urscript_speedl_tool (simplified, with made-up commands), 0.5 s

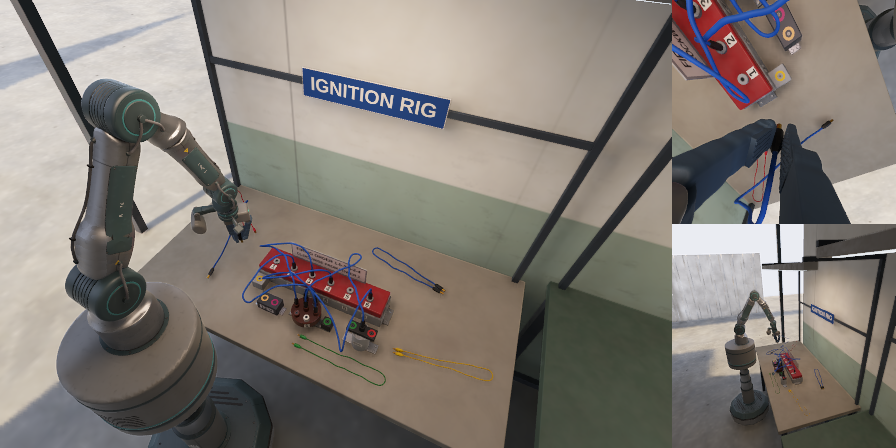R -325 948 858, 1 99 14, -96 5 -28, 12. Base. Camera 1179, 1 71 70, 100 -2 0

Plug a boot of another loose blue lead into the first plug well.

speedl(in_tool([0.030, -0.011, 0.062, -0.07, -0.20, 0.14]), a=5)
rq_move(255)
set_base([0.000, 0.000, 0.000])
